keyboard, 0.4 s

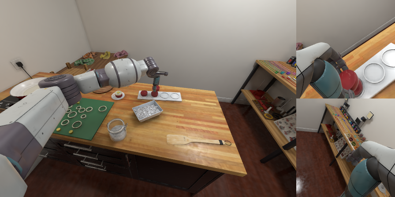R 644 218 147, 0 100 0, 85 0 53, 119, tips 21 -14 152, 30 130 154, 6 130 155. L 58 522 733, 0 100 -1, -22 -1 -98, 50, tips 21 -22 153, 30 -94 155, 6 -91 154. Base. Head 12 41. Camera 1525, 0 66 75, 100 0 0

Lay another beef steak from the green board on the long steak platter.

L> d48 f20 w8 e2 x15
